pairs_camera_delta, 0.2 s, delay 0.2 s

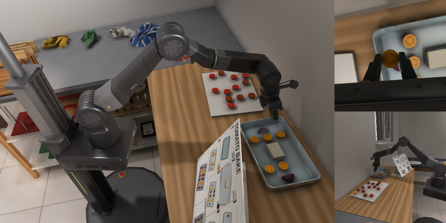R 447 9 1094, 37 64 67, 5 71 -70, 32. Base. Camera 938, -13 -70 -71

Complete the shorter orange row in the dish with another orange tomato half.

position x=+25 y=+70 z=-67 rotation rx=+1.3 ry=+9.4 rz=+9.2 grip=-2 | base forward=+0 left=+0 turn_left=+0.0
